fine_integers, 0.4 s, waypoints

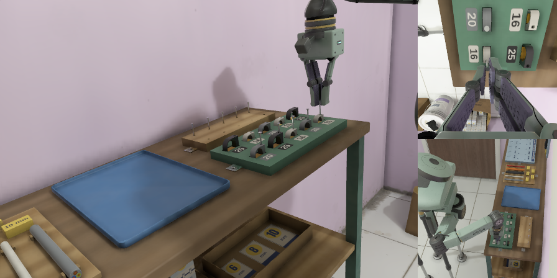R 534 -166 69, 0 0 -100, 100 1 0, 5. Base. Camera 150 525 268, 71 -62 -33, -68 -72 -13
53379,-16610,6943,-22136,-22250,9,451,0,0,0

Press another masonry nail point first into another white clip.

53373,-16603,5813,-22149,-22258,-6,1,-11,-9,0
